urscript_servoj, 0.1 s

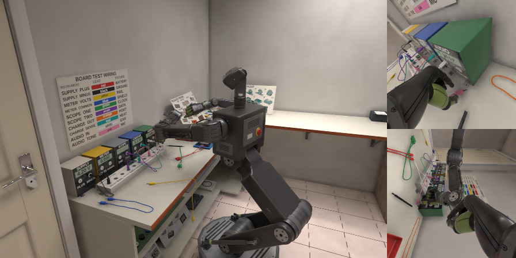R joints 74 58 -67 116 101 -27 -69, 507 -79 199, 75 39 -54, -26 91 31, 0, tips 15 42 123, 17 54 125, 6 44 68, -10 41 60, -22 41 55. L joints 81 12 -83 75 47 -115 140, 576 113 41, 21 -3 -98, -13 -99 0, 10, tips 15 -29 124, 16 -64 125, 6 -44 75, -10 -40 66, -21 -39 59. Torso joints 292. Base. Camera -666 1097 665, 65 -69 -32, -73 -68 -2
servoj([1.2912, 1.0106, -1.1763, 2.0255, 1.7666, -0.4629, -1.2097]) # right
rq_move(255) # right
set_thumb([0.015, 0.042, 0.123]) # right
set_index([0.017, 0.054, 0.125]) # right
set_middle([0.006, 0.044, 0.068]) # right
set_ring([-0.010, 0.041, 0.060]) # right
set_little([-0.022, 0.041, 0.055]) # right
servoj([1.4070, 0.2127, -1.4480, 1.3079, 0.8246, -2.0089, 2.4515]) # left
rq_move(228) # left
set_thumb([0.015, -0.029, 0.124]) # left
set_index([0.016, -0.064, 0.125]) # left
set_middle([0.006, -0.044, 0.075]) # left
set_ring([-0.010, -0.040, 0.066]) # left
set_little([-0.021, -0.039, 0.059]) # left
set_torso([0.292])
set_base([0.000, 0.000, 0.0000])

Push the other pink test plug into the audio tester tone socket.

set_thumb([0.015, 0.045, 0.122]) # right
set_index([0.017, 0.052, 0.124]) # right
set_middle([0.006, 0.044, 0.069]) # right
set_little([-0.021, 0.041, 0.055]) # right
servoj([1.4170, 0.2287, -1.4756, 1.3449, 0.8251, -1.9816, 2.4802]) # left
rq_move(227) # left
set_index([0.015, -0.065, 0.125]) # left
set_ring([-0.010, -0.040, 0.067]) # left
set_little([-0.022, -0.039, 0.060]) # left
